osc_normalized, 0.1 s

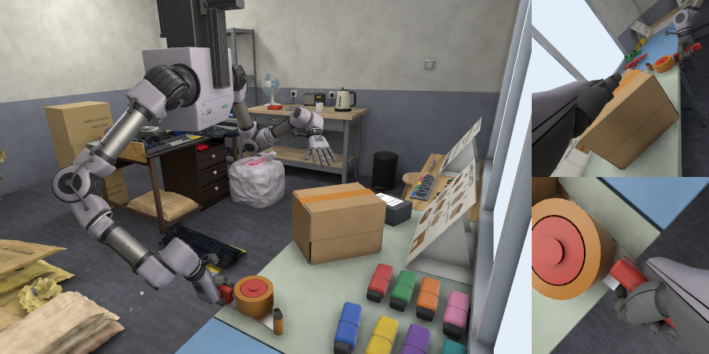R 235 -302 5, 30 86 -41, 14 -47 -87, 0, tips 27 66 104, 24 85 123, 5 29 76, -10 26 72, -25 26 61. L 394 195 221, 10 -26 -96, -34 90 -27, 29, tips 55 -104 74, 30 -144 97, 5 -154 102, -20 -145 98, -44 -122 86. Base. Camera 606 -1015 646, -31 88 -35, 95 32 -3

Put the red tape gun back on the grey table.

[0.001, 0.000, 0.004, 0.000, 0.000, 0.000, 0.78, -0.031, -0.135, 0.058, 0.007, 0.028, 0.006, 0.000, 0.103, 0.108, -0.006, 0.109, 0.116, -0.026, 0.140, 0.144, 0.000, 0.000, 0.000, 0.000, 0.000, 0.000, 0.39, 0.000, 0.000, 0.000, 0.000, 0.000, 0.000, 0.000, 0.000, 0.000, 0.000, 0.000, 0.000, 0.000, 0.000, 0.000, 0.000, 0.000, 0.000]
